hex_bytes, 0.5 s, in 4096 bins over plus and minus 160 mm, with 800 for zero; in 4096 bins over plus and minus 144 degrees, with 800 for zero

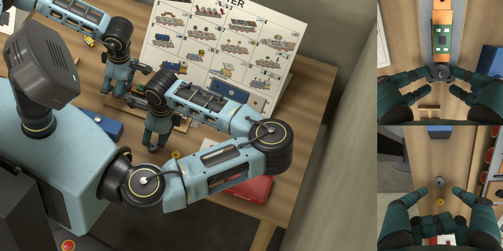R 4 1385 844, 0 100 0, 36 0 93, 44, tips 19 -30 131, 19 30 131, -19 -19 81, -19 12 105. L -109 1406 1018, 0 100 0, -34 0 -94, 30, tips 18 23 109, 19 -23 109, -19 -23 109, -19 24 110. Base. Camera 1459, 5 84 54, 100 -6 0

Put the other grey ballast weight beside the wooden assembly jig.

8008008008008008009C1800800800800800800800800800800800800800800800800800800E478007877BF8008B87A28008BE7A78007347A7800800800
